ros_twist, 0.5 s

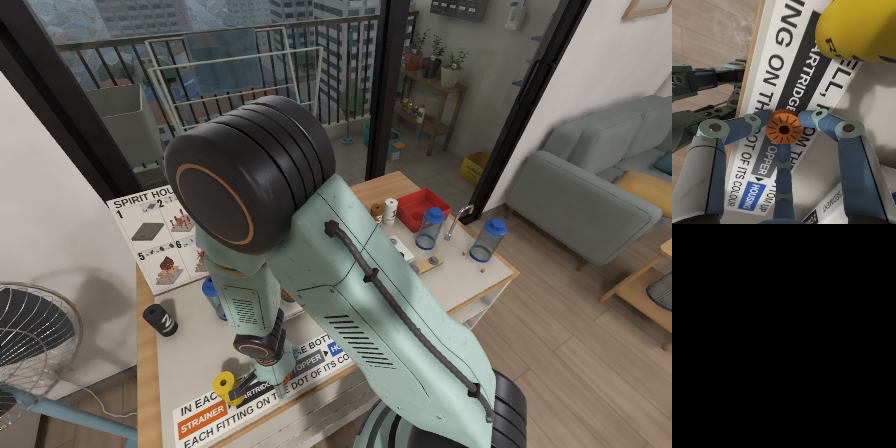R 281 141 27, 0 0 -100, 94 -33 0, 39, tips 0 -28 146, 23 13 146, -25 14 146. Base. Camera 35 161 749, 56 -43 -71, -61 -79 0

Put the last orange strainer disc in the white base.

twist: {linear: {x: 0.000, y: 0.000, z: 0.017}, angular: {x: 0.00, y: 0.00, z: 0.00}}
gripper: {position: 0.022}
thumb: {thumb_x: 0.000, thumb_y: 0.011, thumb_z: -0.005}
index: {index_x: -0.014, index_y: -0.007, index_z: -0.007}
middle: {middle_x: 0.014, middle_y: -0.008, middle_z: -0.007}
cmd_vel: {linear: {x: 0.000, y: 0.000}, angular: {z: 0.000}}
